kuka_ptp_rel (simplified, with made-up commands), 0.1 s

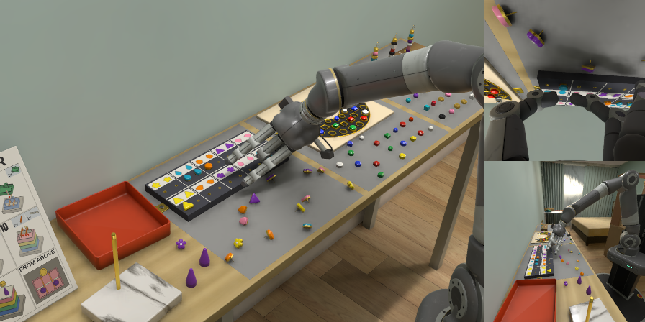R joints 62 12 30 114 -1 28 -116, 574 -314 45, 51 -18 -84, 35 94 1, 19, tips 0 -22 158, 30 123 158, 0 20 161, -30 124 157. Torso joints 506. Base. Camera 217 899 939, 27 -76 -59, -93 -37 5

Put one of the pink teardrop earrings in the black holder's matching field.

PTP_REL {A1 -1.61, A2 0.39, A3 -0.98, A4 -3.05, A5 -4.46, A6 8.04, A7 0.81}
GRIP(18.6)
